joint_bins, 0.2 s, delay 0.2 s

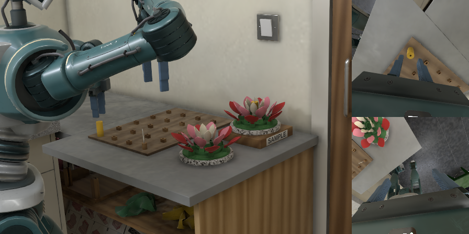R joints 116 45 -86 124 -62 98 -99, 321 -144 1148, 0 0 -100, 0 -100 0, 110. L joints 118 95 -127 135 -97 85 1, 284 356 953, 0 -1 -100, 65 76 0, 36. Torso joints 426. Base. Camera -133 -1489 1472, 34 90 -28, 93 -37 -6

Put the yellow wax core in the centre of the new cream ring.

128 128 128 128 128 128 128 255 128 128 128 128 128 128 128 84 128 128 128 128
